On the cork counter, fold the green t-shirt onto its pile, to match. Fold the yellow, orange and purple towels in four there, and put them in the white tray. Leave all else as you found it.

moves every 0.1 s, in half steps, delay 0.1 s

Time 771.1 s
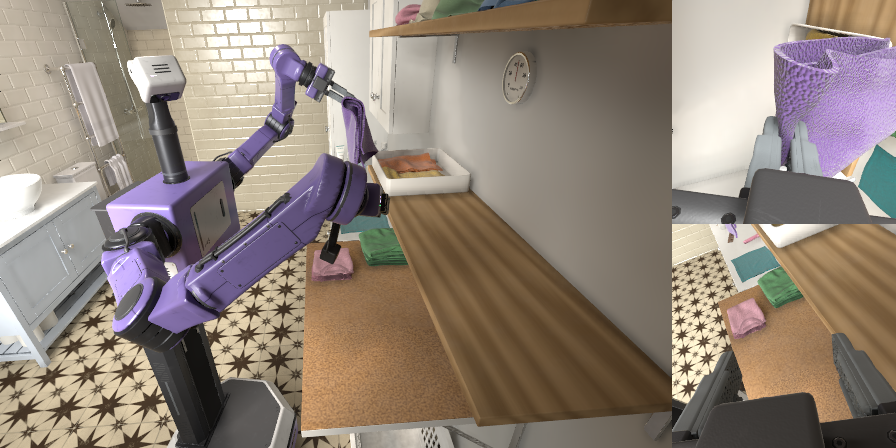C528 R509568398521550584597500475080e428588349 L511538524587549504451587498010e442567581

L515486516500496492500
L505494506
hold
hold
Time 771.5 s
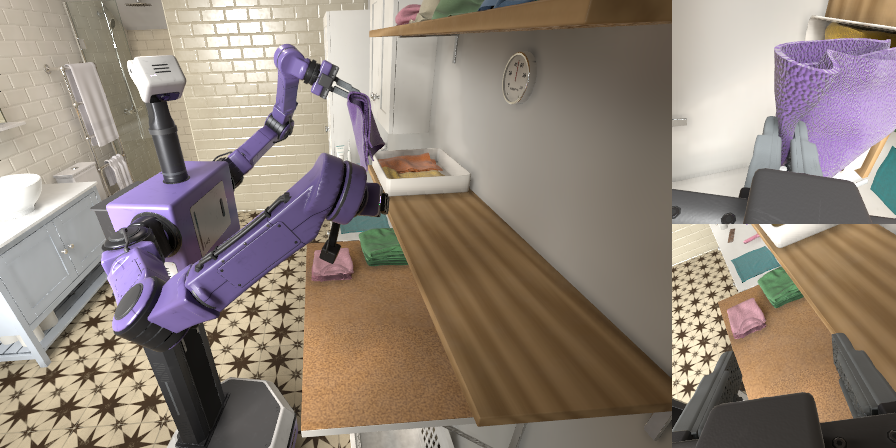C528 R509568398521550584597500475080e428588349 L513537526589546506454589498010e442567581

hold
hold
hold
hold
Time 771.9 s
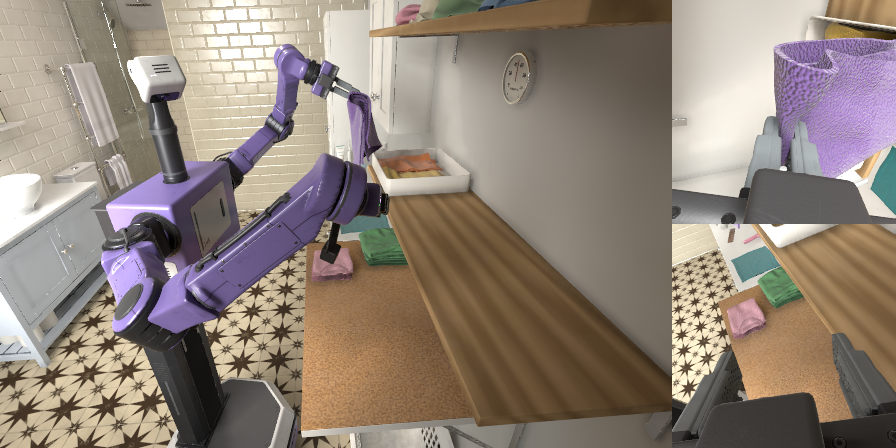C528 R509568398521550584597500475080e428588349 L514537526589546506454589498010e442567581

hold
hold
hold
hold
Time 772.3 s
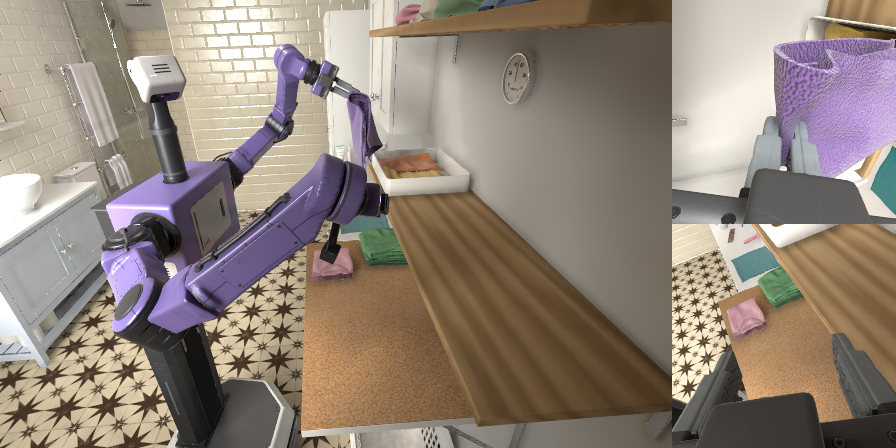C528 R509568398521550584597500475080e428588349 L514537526589546506454589498010e442567581

hold
hold
hold
hold
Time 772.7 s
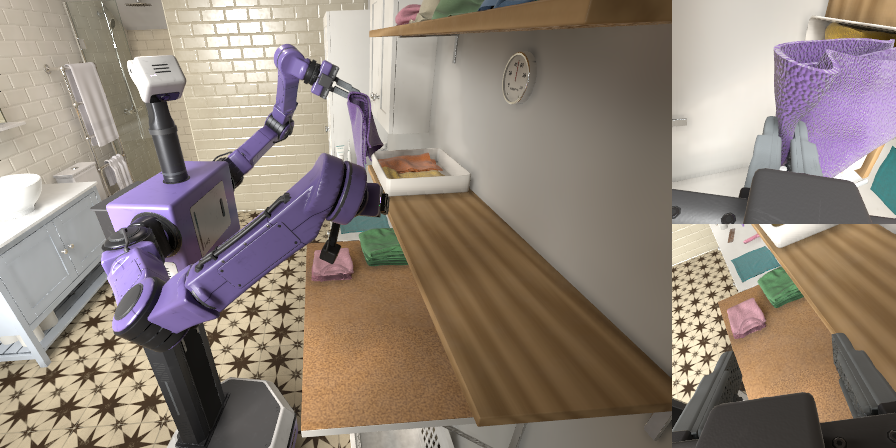C528 R509568398521550584597500475080e428588349 L514537526589546506454589498010e442567581

hold
hold
hold
hold
